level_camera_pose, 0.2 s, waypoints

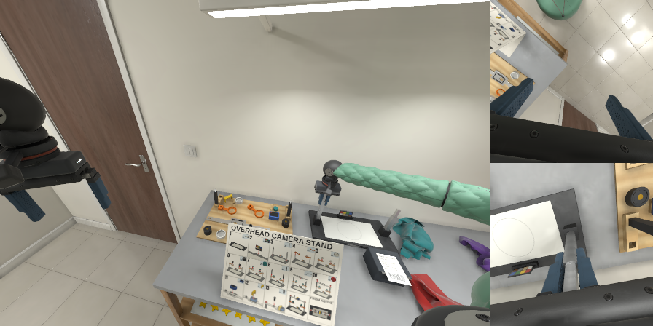R 414 616 645, 0 100 0, -98 0 22, 17. L -371 259 255, 0 100 0, -96 0 -29, 110. Base. Camera 798, 0 50 87, 100 0 0
R604654411500600500402500522017 L407565314500600500404500471110 B500500500

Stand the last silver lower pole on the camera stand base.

R604655411499600499402500522001
